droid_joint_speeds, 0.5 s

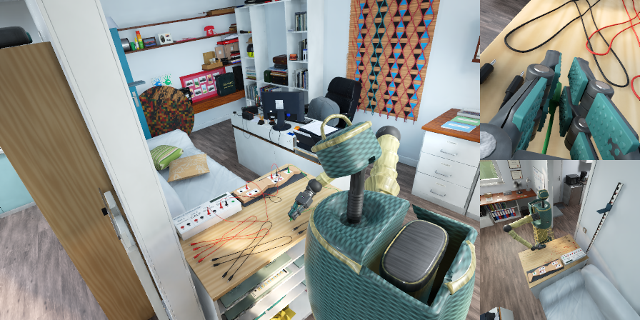R joints 129 70 13 117 2 -43 55, 540 -284 883, 3 92 -40, 100 -2 1, 11. Torso joints 651. Base. Camera -257 654 1954, 69 -54 -48, -66 -74 -13

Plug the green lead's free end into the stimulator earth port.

[0.20, -0.69, 0.01, -0.17, -0.15, -0.06, 0.35, 1.00, 0.001, 0.000, 0.000, 0.000]
